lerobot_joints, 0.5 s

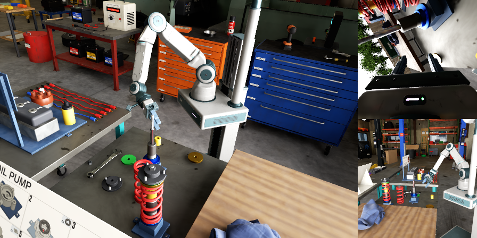R joints 26 46 38 123 53 43 -41, 424 231 189, -21 84 -50, -13 -53 -84, 58. Torso joints 516. Base. Camera 773 1217 868, -36 -77 -52, -92 38 7
{"j1.pos": 25.9, "j2.pos": 46.3, "j3.pos": 38.3, "j4.pos": 122.9, "j5.pos": 52.6, "j6.pos": 42.7, "j7.pos": -41.2, "grip.pos": 53, "t1.pos": 516.4, "forward.pos": 0.0, "left.pos": 0.0, "turn_left.pos": 0.0}

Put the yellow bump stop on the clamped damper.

{"j1.pos": 26.7, "j2.pos": 57.4, "j3.pos": 32.4, "j4.pos": 115.9, "j5.pos": 49.3, "j6.pos": 63.6, "j7.pos": -24.2, "grip.pos": 53, "t1.pos": 516.4, "forward.pos": 0.0, "left.pos": 0.0, "turn_left.pos": 0.0}
